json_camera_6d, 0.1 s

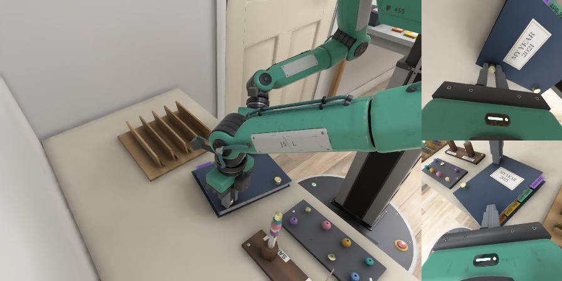R 122 26 824, -15 96 -22, -98 -12 16, 0. L 46 144 694, 2 74 67, 70 -49 51, 17. Base. Camera 617, -2 -74 -67
{"right": {"position": [0.122, 0.026, 0.824], "rotation": [-0.131, -0.239, -0.962, -0.980, -0.115, 0.162], "gripper": 0.000}, "left": {"position": [0.046, 0.144, 0.694], "rotation": [-0.712, -0.461, 0.529, 0.702, -0.493, 0.515], "gripper": 0.017}, "base": [0.000, 0.000, 0.000]}

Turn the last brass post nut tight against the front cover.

{"right": {"position": [0.123, 0.029, 0.827], "rotation": [-0.134, -0.229, -0.964, -0.980, -0.113, 0.163], "gripper": 0.000}, "left": {"position": [0.047, 0.145, 0.694], "rotation": [-0.419, -0.608, 0.674, 0.908, -0.300, 0.294], "gripper": 0.012}, "base": [0.000, 0.000, 0.000]}
